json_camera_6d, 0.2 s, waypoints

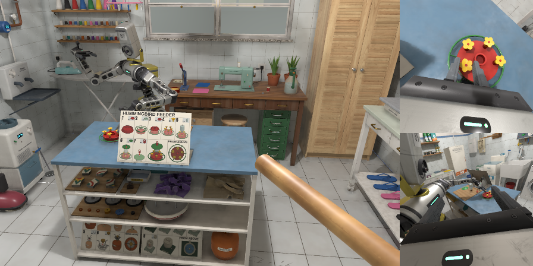R -883 -610 2376, 72 35 -60, -69 24 -68, 110. L -543 -19 1989, -61 79 1, -47 -37 80, 29. Base. Camera 880, 0 -91 -42
{"right": {"position": [-0.883, -0.610, 2.376], "rotation": [0.093, -0.904, -0.417, -0.688, 0.244, -0.683], "gripper": 0.110}, "left": {"position": [-0.543, -0.019, 1.989], "rotation": [-0.639, -0.486, -0.596, -0.469, -0.368, 0.803], "gripper": 0.029}, "base": [0.000, 0.000, 0.000]}

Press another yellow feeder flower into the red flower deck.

{"right": {"position": [-0.882, -0.610, 2.375], "rotation": [0.093, -0.904, -0.417, -0.688, 0.244, -0.683], "gripper": 0.110}, "left": {"position": [-0.542, -0.011, 1.993], "rotation": [-0.639, -0.487, -0.596, -0.469, -0.368, 0.803], "gripper": 0.000}, "base": [0.000, 0.000, 0.000]}
